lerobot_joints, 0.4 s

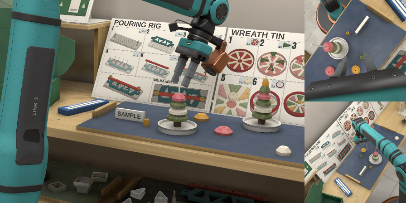R joints 28 3 101 5 98 14, 545 -239 130, -29 26 -92, 68 74 -1, 46. Camera -841 -635 432, 92 32 -25, 34 -94 4
{"j1.pos": 28.4, "j2.pos": 3.4, "j3.pos": 101.0, "j4.pos": 5.2, "j5.pos": 98.0, "j6.pos": 13.9, "grip.pos": 42}

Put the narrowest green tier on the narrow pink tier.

{"j1.pos": 27.0, "j2.pos": 6.1, "j3.pos": 104.5, "j4.pos": 5.6, "j5.pos": 91.4, "j6.pos": 13.1, "grip.pos": 42}
